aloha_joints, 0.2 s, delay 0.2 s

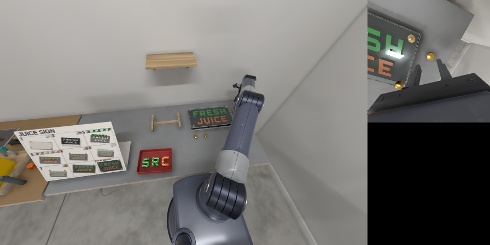R joints 32 79 21 0 80 111, 634 -361 74, 0 0 -100, 61 -79 0, 43. Torso joints 590. Base. Head -8 52. Camera 16 142 749, 61 -8 -79, -14 -99 0
[0.559, 1.373, 0.372, -0.005, 1.395, 1.929, 0.39, 0.590, 0.000, 0.000, 0.000, -0.139, 0.909]

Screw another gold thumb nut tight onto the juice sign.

[0.560, 1.396, 0.324, -0.004, 1.420, 1.245, 0.39, 0.590, 0.000, 0.000, 0.000, -0.138, 0.909]
